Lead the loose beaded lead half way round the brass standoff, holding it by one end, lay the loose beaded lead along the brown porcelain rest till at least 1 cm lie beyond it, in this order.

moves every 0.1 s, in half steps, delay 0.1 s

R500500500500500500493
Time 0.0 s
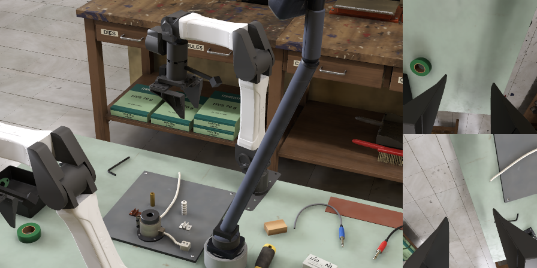C531 R488718640499600499449499414075 L386726517501600502451502413075

R496508495504510502500
R487522486507524504486
R476546472512550508500
R463572454516576513485
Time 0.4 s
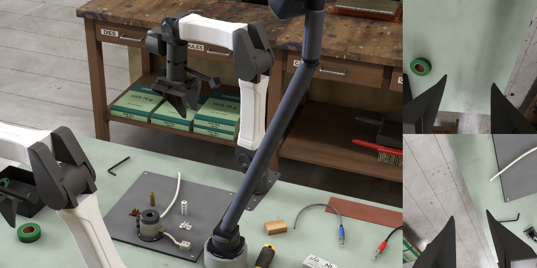C531 R487719639499600498447498415054 L386726517501600502451502413075

R451588443519596519500
R441598440519612524488
R435604446519622528500
R434606454517626529500
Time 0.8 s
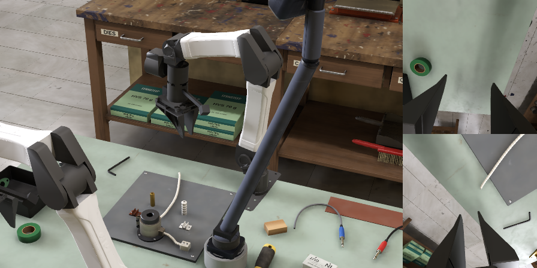C531 R485732628498600502421500439027 L386726517501600502451502413075

R439598466514612525500
R448584482511590517500
R458562499510564512500
R467542508508540506500
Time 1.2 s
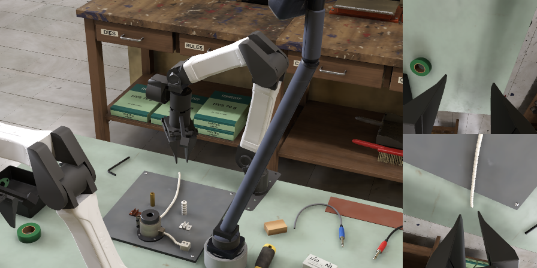C531 R481747621496600507402497481027 L386726517501600502451502413075

R478532511506524501500
R489526508
R495520504503508495500
hold
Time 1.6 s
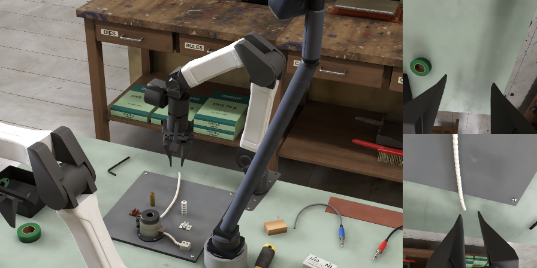C531 R478750621495599509400495493027 L386726517501600502451502413075

hold
R501512503
R501510503504502497497
R503516499500502496497
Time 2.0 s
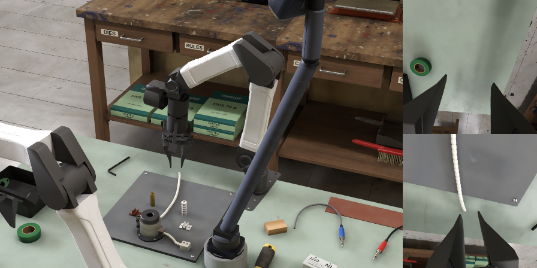C531 R478751621496600508400496494026 L386726517501600502451502413075

R504522493494502495500
R506532489487502491500
R510540485482502486500
R511542483481502485500
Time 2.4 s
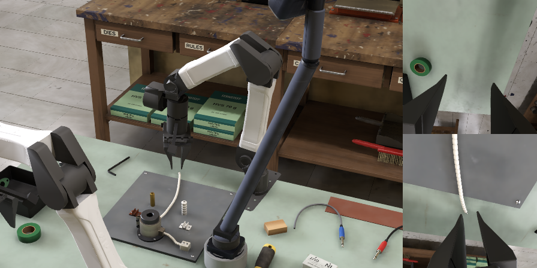C531 R478752621498600506400499494024 L386726517501600502451502413075

R512540486482502486500
R510532489486502488500
R508526493488502492500
R505522494492500494500
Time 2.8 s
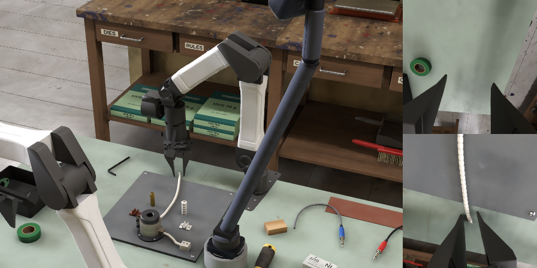C531 R480757619506600500400506495024 L386726517501600502451502413075

R505522494492500494500
R506522492
R506524492493500492476
hold
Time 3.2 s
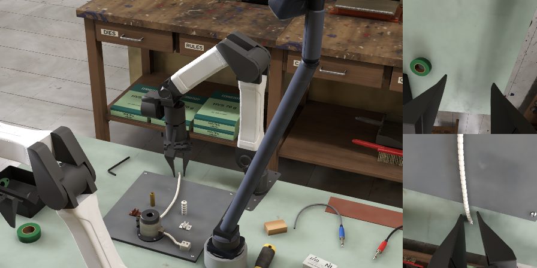C531 R480757619506600499400506495020 L386726517501600502451502413075

hold
R523522494
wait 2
R513500496499500493500
R501480498501498498500
R488466496501488498500
R471454496499476497500
R438448497498460499500
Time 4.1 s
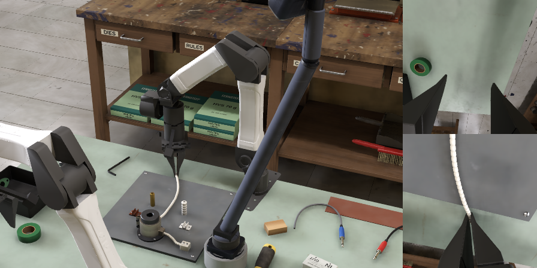C531 R479757619505600498400505495005 L386726517501600502451502413075

R414456496498446499500
R404476491497436496500
R400490484497428494500
R398498474499416493500
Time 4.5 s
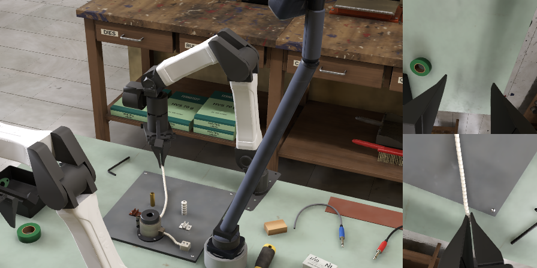C531 R466749619502600499403501476005 L386726517501600502451502413075

R399500466501404494500
R403500452501394494500
R412498443504388493500
R424500434505386491500
